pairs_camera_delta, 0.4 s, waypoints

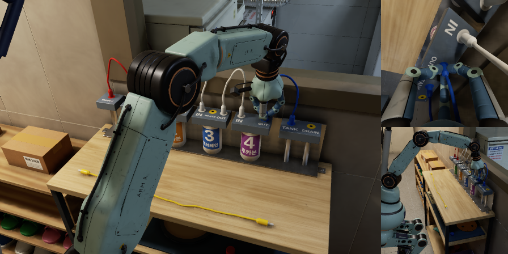R 223 -39 999, 13 67 73, 32 -72 61, 9, tips 0 -12 144, 11 7 144, -11 6 144. Base. Camera 718, -5 -82 -57

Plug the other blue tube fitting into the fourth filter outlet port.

position x=-1 y=-4 z=-2 rotation rx=+0.1 ry=+0.0 rz=+0.0 grip=+3 thumb thumb_x=+0 thumb_y=-2 thumb_z=+0 index index_x=+1 index_y=+1 index_z=+0 middle middle_x=-1 middle_y=+1 middle_z=+0 | base forward=+0 left=+0 turn_left=+0.0
